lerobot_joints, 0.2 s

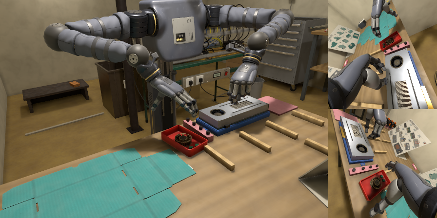R joints 78 83 -91 123 82 -42 1, 446 -284 110, 1 2 -100, 77 64 2, 96, tips 15 -27 114, 21 120 115, 4 121 116, -13 122 112, -29 118 92. L joints 87 27 -98 99 86 -45 1, 498 -36 110, 0 0 -100, -30 95 0, 20, tips 15 -29 125, 24 -64 125, 6 -65 125, -9 -40 66, -21 -39 60. Torso joints 718. Base. Camera 1061 -686 468, -78 46 -43, 53 85 -4
{"right_j1.pos": 78.4, "right_j2.pos": 83.0, "right_j3.pos": -90.7, "right_j4.pos": 123.0, "right_j5.pos": 81.9, "right_j6.pos": -42.4, "right_j7.pos": 1.2, "right_grip.pos": 100, "right_thumb_x.pos": 15.3, "right_thumb_y.pos": -27.4, "right_thumb_z.pos": 114.0, "right_index_x.pos": 21.1, "right_index_y.pos": 120.5, "right_index_z.pos": 114.6, "right_middle_x.pos": 4.1, "right_middle_y.pos": 121.2, "right_middle_z.pos": 116.2, "right_ring_x.pos": -12.8, "right_ring_y.pos": 121.7, "right_ring_z.pos": 111.8, "right_little_x.pos": -28.7, "right_little_y.pos": 117.7, "right_little_z.pos": 91.7, "left_j1.pos": 87.4, "left_j2.pos": 26.5, "left_j3.pos": -97.8, "left_j4.pos": 99.2, "left_j5.pos": 86.0, "left_j6.pos": -44.8, "left_j7.pos": 0.6, "left_grip.pos": 21, "left_thumb_x.pos": 15.0, "left_thumb_y.pos": -29.3, "left_thumb_z.pos": 124.6, "left_index_x.pos": 23.6, "left_index_y.pos": -64.3, "left_index_z.pos": 125.1, "left_middle_x.pos": 6.4, "left_middle_y.pos": -64.5, "left_middle_z.pos": 125.1, "left_ring_x.pos": -9.5, "left_ring_y.pos": -40.2, "left_ring_z.pos": 66.2, "left_little_x.pos": -21.3, "left_little_y.pos": -39.1, "left_little_z.pos": 59.6, "t1.pos": 718.1, "forward.pos": 0.0, "left.pos": 0.0, "turn_left.pos": 0.0}

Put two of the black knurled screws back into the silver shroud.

{"right_j1.pos": 79.0, "right_j2.pos": 85.7, "right_j3.pos": -89.9, "right_j4.pos": 117.9, "right_j5.pos": 95.6, "right_j6.pos": -44.6, "right_j7.pos": -18.0, "right_grip.pos": 100, "right_thumb_x.pos": 14.6, "right_thumb_y.pos": -27.2, "right_thumb_z.pos": 114.3, "right_index_x.pos": 21.1, "right_index_y.pos": 120.2, "right_index_z.pos": 114.0, "right_middle_x.pos": 4.1, "right_middle_y.pos": 121.1, "right_middle_z.pos": 116.2, "right_ring_x.pos": -12.8, "right_ring_y.pos": 121.8, "right_ring_z.pos": 111.8, "right_little_x.pos": -28.6, "right_little_y.pos": 117.9, "right_little_z.pos": 92.0, "left_j1.pos": 87.9, "left_j2.pos": 16.3, "left_j3.pos": -98.4, "left_j4.pos": 92.4, "left_j5.pos": 80.7, "left_j6.pos": -44.8, "left_j7.pos": 11.7, "left_grip.pos": 21, "left_thumb_x.pos": 15.1, "left_thumb_y.pos": -29.4, "left_thumb_z.pos": 124.5, "left_index_x.pos": 23.6, "left_index_y.pos": -64.0, "left_index_z.pos": 125.4, "left_middle_x.pos": 6.4, "left_middle_y.pos": -64.2, "left_middle_z.pos": 125.3, "left_ring_x.pos": -9.5, "left_ring_y.pos": -40.2, "left_ring_z.pos": 66.1, "left_little_x.pos": -21.5, "left_little_y.pos": -39.0, "left_little_z.pos": 59.1, "t1.pos": 716.9, "forward.pos": 0.0, "left.pos": 0.0, "turn_left.pos": 0.0}
